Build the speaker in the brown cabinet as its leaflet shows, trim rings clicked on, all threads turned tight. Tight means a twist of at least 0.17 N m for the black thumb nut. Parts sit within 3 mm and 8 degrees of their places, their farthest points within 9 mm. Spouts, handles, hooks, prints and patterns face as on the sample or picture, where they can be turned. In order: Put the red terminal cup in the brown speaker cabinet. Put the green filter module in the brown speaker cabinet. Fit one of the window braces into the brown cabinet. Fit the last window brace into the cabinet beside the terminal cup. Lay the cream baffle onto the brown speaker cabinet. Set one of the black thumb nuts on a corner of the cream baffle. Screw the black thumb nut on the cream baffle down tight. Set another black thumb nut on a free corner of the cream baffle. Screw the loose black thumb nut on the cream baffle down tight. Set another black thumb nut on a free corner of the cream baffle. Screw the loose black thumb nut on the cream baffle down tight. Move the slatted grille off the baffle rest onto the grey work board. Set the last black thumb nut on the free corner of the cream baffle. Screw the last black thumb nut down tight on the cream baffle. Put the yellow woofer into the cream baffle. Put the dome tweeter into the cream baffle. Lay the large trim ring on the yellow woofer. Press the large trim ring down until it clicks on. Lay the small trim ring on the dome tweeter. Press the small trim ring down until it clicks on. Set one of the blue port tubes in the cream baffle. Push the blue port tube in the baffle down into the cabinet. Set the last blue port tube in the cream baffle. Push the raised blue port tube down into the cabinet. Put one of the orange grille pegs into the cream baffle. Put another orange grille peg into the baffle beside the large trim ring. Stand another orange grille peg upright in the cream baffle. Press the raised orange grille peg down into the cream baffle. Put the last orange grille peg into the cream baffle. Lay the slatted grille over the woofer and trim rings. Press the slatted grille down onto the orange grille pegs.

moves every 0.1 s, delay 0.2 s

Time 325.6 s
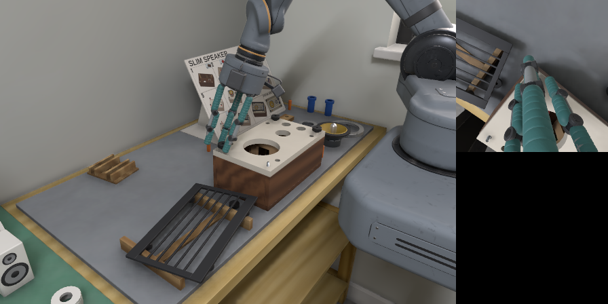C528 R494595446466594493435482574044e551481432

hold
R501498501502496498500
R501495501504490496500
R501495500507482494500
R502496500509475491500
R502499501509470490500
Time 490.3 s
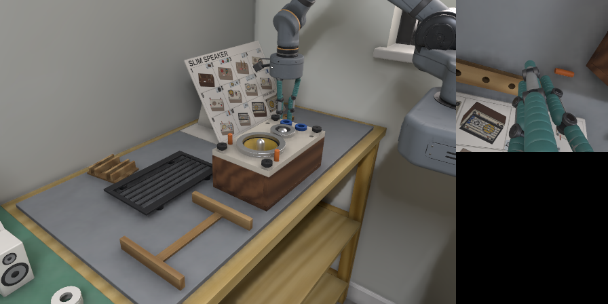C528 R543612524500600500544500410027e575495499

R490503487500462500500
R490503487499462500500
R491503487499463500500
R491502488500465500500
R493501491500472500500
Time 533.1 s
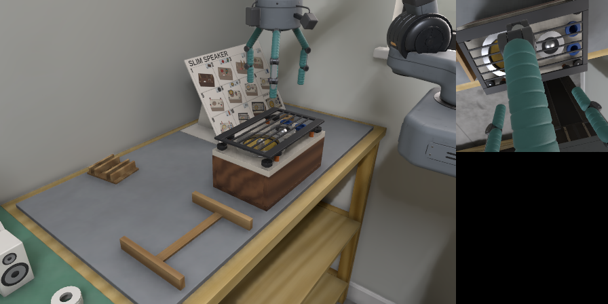C528 R526566459500600500517500599128e580470458

hold
hold
hold
hold
hold
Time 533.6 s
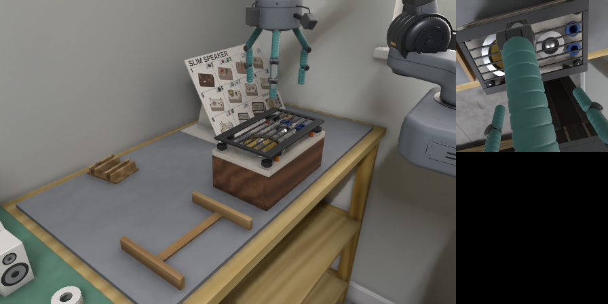C528 R526566459500600500516500599128e580470458

hold
hold
hold
hold
hold
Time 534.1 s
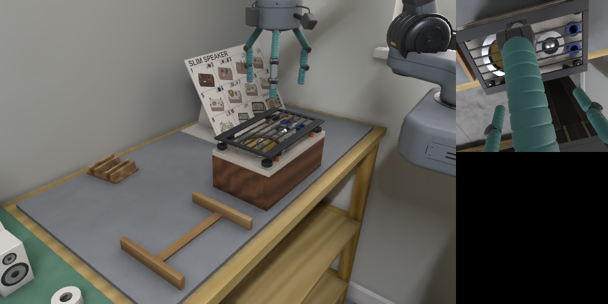C528 R526566459500600500516500599128e580470458

done
